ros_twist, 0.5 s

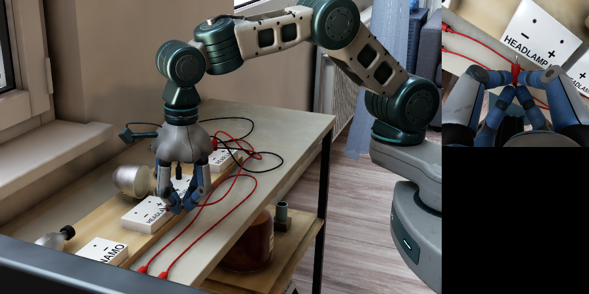R 585 52 71, 0 0 -100, -60 -80 0, 12, tips 0 -18 157, 18 0 157, 0 12 155, -12 0 155. Base. Camera 517 1042 576, 0 -93 -37, -100 0 0

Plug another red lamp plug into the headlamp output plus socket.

twist: {linear: {x: -0.017, y: -0.144, z: -0.003}, angular: {x: 0.00, y: 0.00, z: -0.88}}
gripper: {position: 0.000}
thumb: {thumb_x: 0.000, thumb_y: 0.000, thumb_z: 0.000}
index: {index_x: 0.000, index_y: 0.000, index_z: 0.000}
middle: {middle_x: 0.000, middle_y: 0.000, middle_z: 0.000}
ring: {ring_x: 0.000, ring_y: 0.000, ring_z: 0.000}
cmd_vel: {linear: {x: 0.000, y: 0.000}, angular: {z: 0.000}}
